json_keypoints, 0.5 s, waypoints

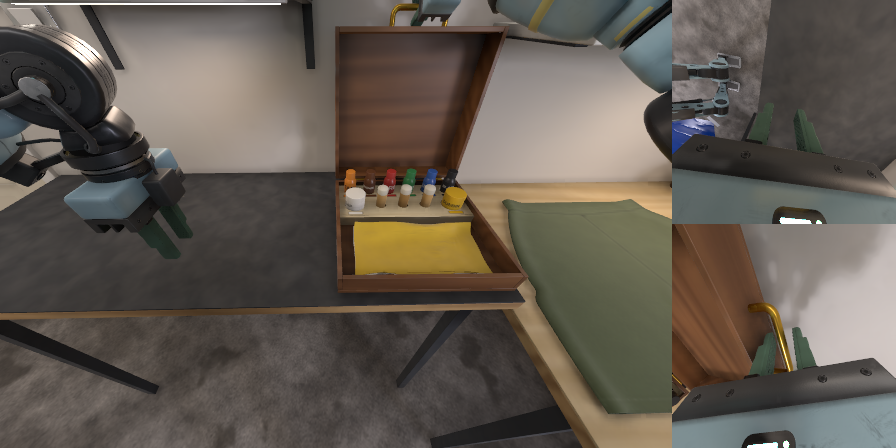R 805 -154 370, 89 0 -45, 45 0 89, 24. L 456 239 114, 0 -1 -100, 100 1 0, 30. Base. Head 0 43. Camera 228 0 362, 73 0 -68, 0 -100 0
{"right": {"points": [697.7, -154.7, 423.7, 795.0, -154.4, 350.0, 814.9, -154.2, 389.6]}, "left": {"points": [455.7, 240.5, 233.8, 481.2, 239.7, 113.9, 431.1, 239.0, 113.7]}, "base": [0.0, 0.0, 0.000], "head": [-0.001, 0.752]}

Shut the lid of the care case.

{"right": {"points": [699.7, -154.7, 421.6, 799.3, -154.4, 352.6, 814.6, -154.3, 383.0]}, "left": {"points": [454.3, 240.6, 234.3, 480.4, 240.5, 114.5, 430.2, 239.8, 114.1]}, "base": [0.0, 0.1, 0.000], "head": [-0.001, 0.751]}
